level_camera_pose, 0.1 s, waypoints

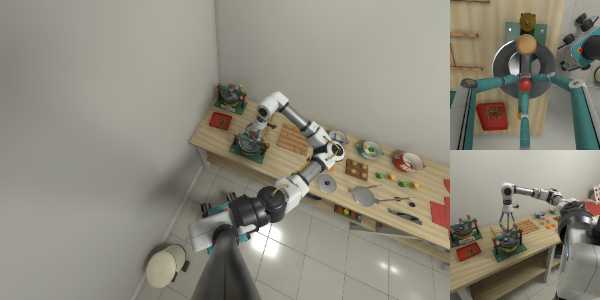R 180 865 475, -6 100 2, -78 -4 -63, 36, tips 0 -24 200, 21 12 200, -21 12 200. Camera 1891, 0 92 40, 100 0 0
R545716369494600502422496437036t500500500i500500500m500500500

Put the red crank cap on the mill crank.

R545711369500600500422500437036i501500500m500501500
